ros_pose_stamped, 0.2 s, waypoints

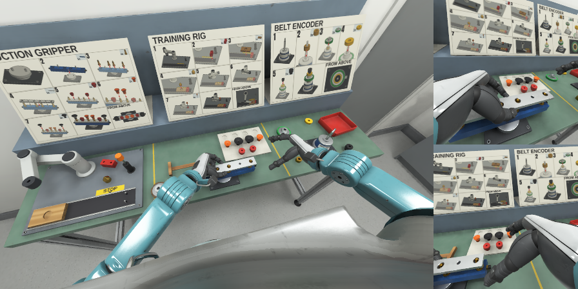R 365 -285 127, 30 63 -72, 90 -43 0, 96, tips 15 -12 123, 21 106 124, 4 106 125. L 368 -105 86, 0 -73 -69, -100 -1 1, 15, tips 15 -26 124, 15 -67 125, 6 -44 63. Base. Head -14 54. Camera 106 -18 615, 56 -14 -81, -25 -97 0
right_pose: {position: {x: 0.3646, y: -0.2854, z: 0.1270}, orientation: {x: -0.785, y: -0.494, z: -0.316, w: 0.200}}
right_gripper: {position: 0.0960}
right_thumb: {thumb_x: 0.0148, thumb_y: -0.0125, thumb_z: 0.1228}
right_index: {index_x: 0.0210, index_y: 0.1058, index_z: 0.1242}
right_middle: {middle_x: 0.0043, middle_y: 0.1058, middle_z: 0.1250}
left_pose: {position: {x: 0.3681, y: -0.1054, z: 0.0864}, orientation: {x: 0.654, y: -0.645, z: 0.277, w: 0.284}}
left_gripper: {position: 0.0147}
left_thumb: {thumb_x: 0.0151, thumb_y: -0.0262, thumb_z: 0.1239}
left_index: {index_x: 0.0152, index_y: -0.0674, index_z: 0.1249}
left_middle: {middle_x: 0.0063, middle_y: -0.0444, middle_z: 0.0628}
base: {forward: 0.0000, left: 0.0000, turn_left: 0.000}
head: {pan: -0.250, tilt: 0.950}

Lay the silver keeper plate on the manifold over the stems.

right_pose: {position: {x: 0.3646, y: -0.2853, z: 0.1271}, orientation: {x: -0.785, y: -0.494, z: -0.316, w: 0.200}}
right_thumb: {thumb_x: 0.0149, thumb_y: -0.0125, thumb_z: 0.1228}
right_index: {index_x: 0.0212, index_y: 0.1058, index_z: 0.1241}
right_middle: {middle_x: 0.0043, middle_y: 0.1061, middle_z: 0.1248}
left_pose: {position: {x: 0.3682, y: -0.1054, z: 0.0754}, orientation: {x: 0.656, y: -0.642, z: 0.278, w: 0.282}}
left_gripper: {position: 0.0000}
left_thumb: {thumb_x: 0.0171, thumb_y: -0.0443, thumb_z: 0.1188}
left_index: {index_x: 0.0174, index_y: -0.0499, index_z: 0.1191}
left_middle: {middle_x: 0.0063, middle_y: -0.0440, middle_z: 0.0630}
base: {forward: -0.0002, left: 0.0002, turn_left: 0.000}
